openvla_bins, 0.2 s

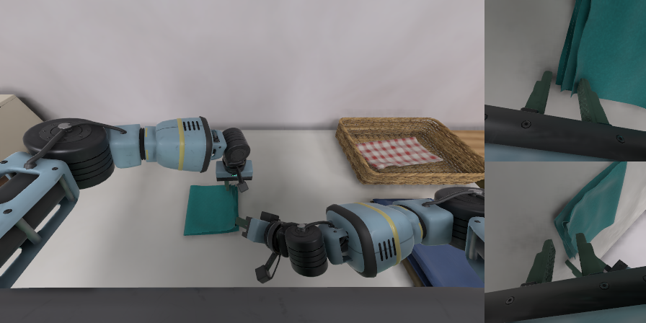R 8 179 502, -55 6 83, -79 -35 -50, 30. L -29 90 610, -4 64 77, -100 3 -7, 36. Base. Head 0 50. Camera 543, 0 -64 -77

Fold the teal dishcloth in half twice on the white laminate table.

125 128 131 128 120 137 70 129 128 129 128 128 128 84 128 128 128 128 128
